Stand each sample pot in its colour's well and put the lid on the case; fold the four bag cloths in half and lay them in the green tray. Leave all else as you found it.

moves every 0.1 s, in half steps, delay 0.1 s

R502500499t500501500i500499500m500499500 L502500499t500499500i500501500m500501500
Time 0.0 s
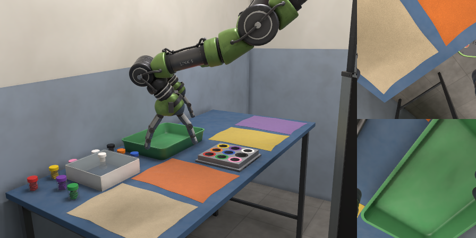C515 R495593627500600500401500485126t500425646i512574647m488574647e555514596 L492584509500600500599500515126t500575645i512426647m488426647e554499486

R502500499499498503500t500509500i500491500m500491500 L499502492501502504500t500491500i500509500m500509500
R501498497497494503500t500512500i500488500m500488500 L494504479505508507500t500488500i500512500m500512500
R501494497496488506500t500511500i500489500m500489500 L488508459508514514500t500489500i500511500m500511500
R499492498495482508500t500510499i500490499m500490499 L482510443510520520500t500489500i500511500m500511500
R501490497494476511500t500511500i500489500m500489500 L477510430514524525500t500489500i500511500m500511500
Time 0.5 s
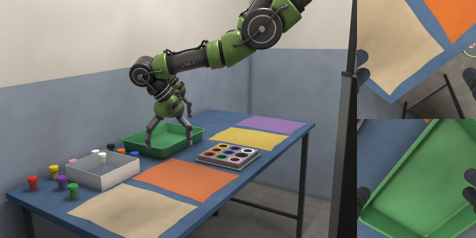C515 R494593627497600497402497479103t500439646i512559647m488559647e557515595 L490585503493600504599506508104t500561646i512440647m488440647e557503482

R501490497492472512500t500511500i500489500m500489500 L474512422515526526500t500489500i500511500m500511500
R499488498492470512500t500512500i500488500m500488500 L478510416513528527500t500489500i500511500m500511500
R502488499492470512500t500511500i500489500m500489500 L485506413510532526500t500489500i500511500m500511500
R504484500492468512500t500511500i500489500m500489500 L495502410506534528500t500498500i500502500m500502500
R509482501494468511500t500504500i500497500m500497500 L503498409504534526500t500489499i500508499m500508499
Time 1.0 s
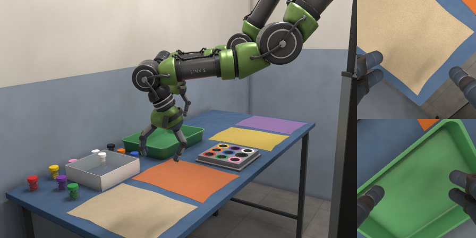C515 R494590627490599489410486458069t500456646i512542647m488542647e563519594 L485586486476596517596526487073t500546646i512456647m488456647e566512472

R511482500496468512500t500513498i500490499m500490499 L511496408501534525500t500500499i500501500m500501500
R511482500496466512500t500503500i500498500m500498500 L517494407501536523500t500490499i500508500m500508500
R513480499497466510500t500511498i500491499m500491499 L528490406498536522500t500500501i500501500m500501500
R515478500497466508500t500497500i500501500m500501500 L538488406495538519500t500500501
R518476502498466507500i500502500m500502500 L546484405492538518500t500503500
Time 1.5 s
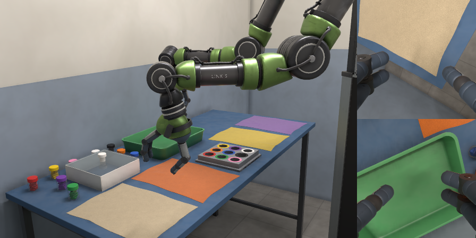C515 R496586627486598484423479439051t500466645i512535646m488535646e569522592 L488584467466591525584541465062t500540646i512460647m488460647e576518466

R520476503501466508500t500494501 L554482406489538517500
R520476503503466507500 L563480409488536513500
R523476504502466506500 L571480412487536510500
R525474503502466506500 L579478416483536507500
R527472504504466505500 L583478420483534505500
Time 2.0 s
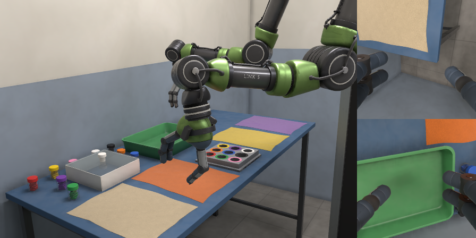C515 R500580628486597480443476422060t500461645i512538646m488538646e576525590 L500580447465589528566545440065t500542645i512459647m488459647e591525462

R530470505505466502500 L586476423482534503500
R531470507507466502500 L588474429483532500500
R533470508507466502500 L592472432481530497500
R533470508509468501500 L596470439480528493500
R536468510509468501500 L598470442479526491500
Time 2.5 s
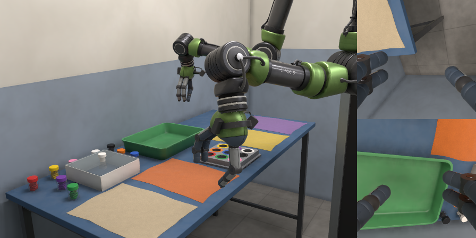C515 R506573629489598481466478409060t500461645i512538646m488538646e583527588 L519574431471592524548536420065t500542645i512459647m488459647e605529462

R536466510511468500500 L599468444479526491500
R539466511512468497500 L600468448481524490500
R539466511512468497500 L601466452480524488500
R541466512514468497500 L602464458482522486500
R541464512514470497500 L603460462480520482500
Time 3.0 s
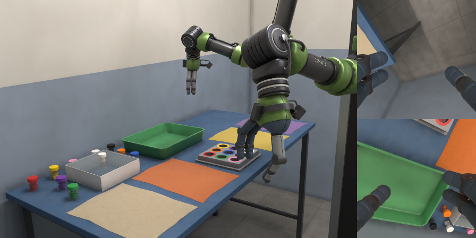C515 R514566632494599487489486402060t500461645i512538646m488538646e590529585 L541566419481597515534521408065t500542645i512459647m488459647e618530466

R539466513513472495500 L601460467482518481500
R535468512513476495500 L594462472485516482500
R532472511511478496500 L585468475487514484500
R527476509509482496500 L573472478488512485500
R522482506507486497500 L560478483489510489500
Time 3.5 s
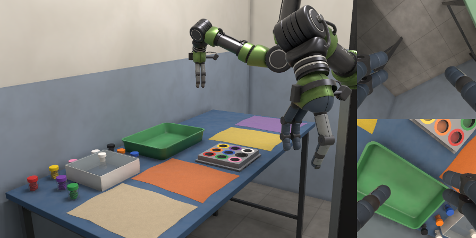C515 R522558635499600496509496400060t500461645i512538646m488538646e596530582 L562558412495600505523506403065t500542645i512459647m488459647e627530472

R517486504506488498500 L546484486492506490500
R512492504504492499500 L529490493495504493500
R507496502
L506500498
hold
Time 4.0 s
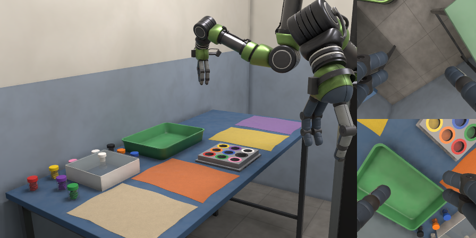C515 R525556635500600499515499401060t500461645i512538646m488538646e599530580 L570555409500600500519500402065t500542645i512459647m488459647e631529475

hold
hold
hold
hold
R502504499 L502504499
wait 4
B502501495
B504502487
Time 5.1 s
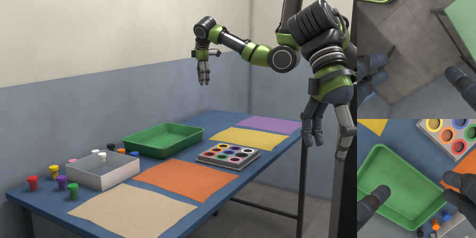C515 R525556635500600499515499401060t500461645i512538646m488538646e599530580 L570555409500600500519500402065t500542645i512459647m488459647e630529475

L500502500 B507503478
B510504470
B513505462
B515506455
B517506448
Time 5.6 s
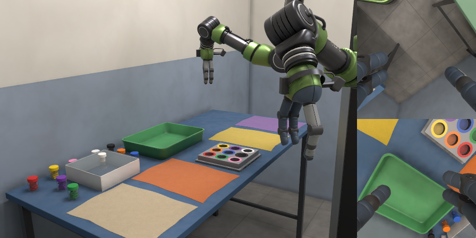C515 R533556644500600499504499400060t500461645i512538646m488538646e601530581 L552555414500600500508500400065t500542645i512459647m488459647e618529473

B520507442
B522508436
B523508431
R500502500 B524508426
B526509423
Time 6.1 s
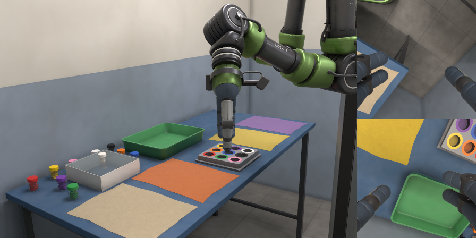C515 R553556659500600499480499402060t500461645i512538646m488538646e604530582 L517555432501600500484500401065t500542645i512459647m488459647e594529473

B527510421
B527510420
B527509419
B527509419
B527509421
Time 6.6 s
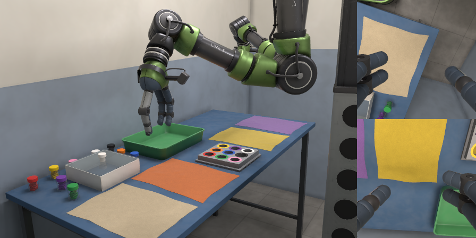C515 R583556671500600499451499413060t500461645i512538646m488538646e608530582 L479555465501600500454500411065t500542645i512459647m488459647e565529481

B526509423
B525509426
B523509430
B521508435
B520507440
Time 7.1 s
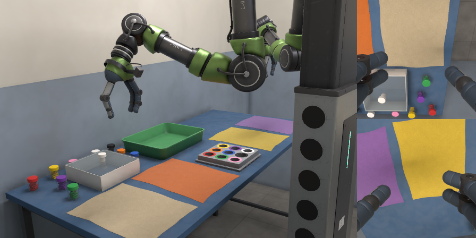C515 R612556673499600499429499430060t500461645i512538646m488538646e611530581 L455555505501600500431500427065t500542645i512459647m488459647e542529495

B518506447
B516506454
B513505461
B510504468
B507503477
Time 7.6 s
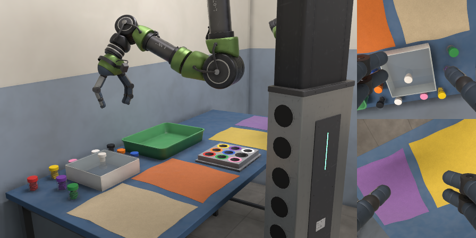C515 R630556671499600499418499443060t500461645i512538646m488538646e613530580 L446555532501600500420500440065t500542645i512459647m488459647e532529506

B505502485
hold
hold
hold
hold
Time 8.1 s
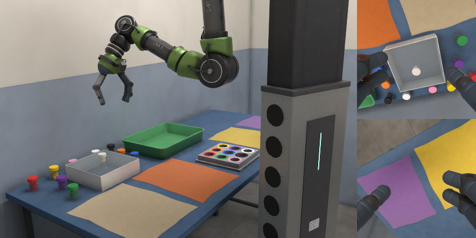C515 R635556669499600500415499447060t500461645i512538646m488538646e613530580 L445555540501600500417500444065t500542645i512459647m488459647e529529509

hold
hold
R500504500 L500506500
R500516498e500514500 L500516498e500514500
R500532498e500532500 L500532498e500532500
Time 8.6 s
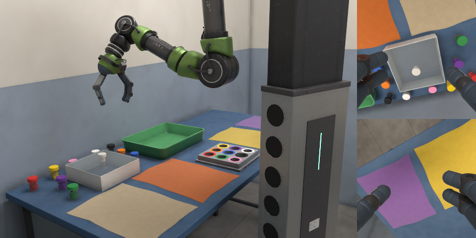C515 R635556669499600500415499447060t500461645i512538646m488538646e613530580 L445555540500600500417500444065t500542645i512459647m488459647e529529509

R500550498e500546500 L500550498e500546500
R500562500e500552498 L500562500e502550498
R500564500e500552498 L500564500e502550498
R500558498e500552498 L502558500e502550500
R502552498e500550500 L502552498e500550500
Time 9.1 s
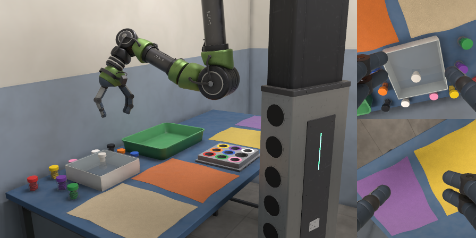C515 R635569669499600499415499447060t500461645i512538646m488538646e613541579 L445568540501600500417500444065t500542645i512459647m488459647e530540509

R502550498e500550500 L500550498e500550500
R500550500e500550502 L500550498e500550500
R500546500e500550502 L500546498e498550502
R500534500e500546506 L500534500e494548504
hold
